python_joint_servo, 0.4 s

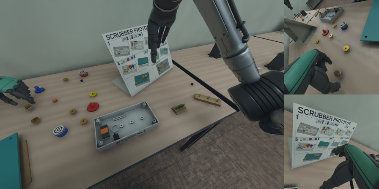R joints 99 16 -45 97 42 -115 51, 596 -38 231, 0 0 -100, 100 0 0, 96, tips 15 -12 123, 21 106 124, 4 106 125, -13 107 122, -28 104 102. L joints 87 73 -56 56 115 -103 -98, 507 524 46, 0 -1 -100, -9 100 -1, 38, tips 15 -10 124, 15 -83 125, 6 -44 74, -10 -40 66, -22 -39 60. Torso joints 91. Base. Head 0 26. Camera 244 0 371, 69 0 -72, 0 -100 0
right.servo_j([1.723, 0.273, -0.779, 1.698, 0.732, -1.998, 0.889])
right.gripper.move(0.096)
right.move_thumb(0.015, -0.012, 0.123)
right.move_index(0.021, 0.106, 0.124)
right.move_middle(0.004, 0.106, 0.125)
right.move_ring(-0.013, 0.107, 0.122)
right.move_little(-0.028, 0.104, 0.102)
left.servo_j([1.516, 1.279, -0.984, 0.982, 2.016, -1.796, -1.710])
left.gripper.move(0.038)
left.move_thumb(0.015, -0.010, 0.124)
left.move_index(0.015, -0.083, 0.125)
left.move_middle(0.006, -0.044, 0.074)
left.move_ring(-0.010, -0.040, 0.066)
left.move_little(-0.022, -0.039, 0.060)
torso.move(0.091)
base.move(0.000, 0.000, 0.000)
head.move(0.000, 0.448)

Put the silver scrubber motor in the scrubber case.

left.servo_j([1.488, 1.275, -0.986, 0.970, 2.020, -1.777, -1.736])
left.gripper.move(0.032)
left.move_thumb(0.015, -0.015, 0.124)
left.move_index(0.015, -0.078, 0.125)
left.move_little(-0.021, -0.039, 0.060)
